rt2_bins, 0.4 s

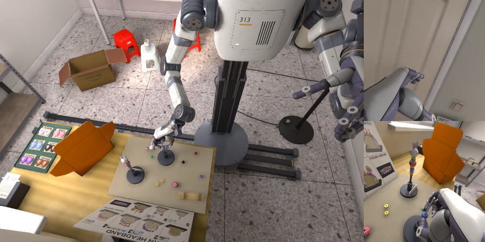R 410 -362 127, 37 0 -93, 0 -100 0, 6, tips 18 31 106, 19 61 108, 6 43 68, -10 41 61, -21 40 55. L 571 42 678, 42 -78 -46, -91 -34 -25, 96, tips 15 12 123, 21 -106 124, 4 -106 125, -13 -107 122, -28 -104 102. Base. Camera 833 -199 1032, -54 -8 -84, -7 100 -5

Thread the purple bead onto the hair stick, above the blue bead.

0 127 128 128 128 128 128 223 128 127 128 127 131 127 128 128 133 128 128 130 128 128 130 128 128 128 128 128 128 0 128 128 128 128 128 128 128 128 128 128 128 128 128 128 128 128 128 128
